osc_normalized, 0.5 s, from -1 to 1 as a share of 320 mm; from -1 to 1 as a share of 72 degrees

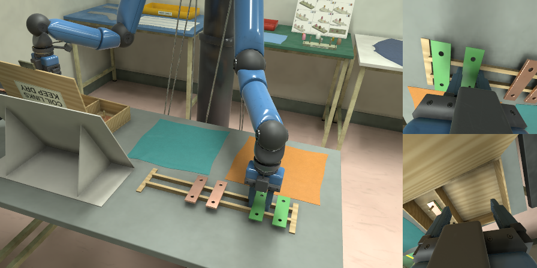R 517 -312 145, 0 0 -100, 0 -100 0, 94. L 452 543 23, -1 0 -100, 30 -95 0, 35. Base. Camera 1152 816 672, -71 -49 -51, -59 80 5

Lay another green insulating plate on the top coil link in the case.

[0.000, 0.000, 0.000, 0.000, 0.000, 0.000, -1.00, -0.002, -0.071, 0.177, 0.000, 0.000, 0.000, 0.45, 0.000, 0.000, 0.000]
